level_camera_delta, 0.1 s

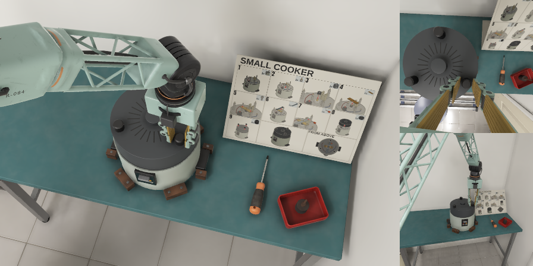R -51 1127 538, 0 100 0, 94 0 -33, 39. Base. Camera 2141, 0 90 44, 100 0 0

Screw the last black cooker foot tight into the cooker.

R500500500500460500500
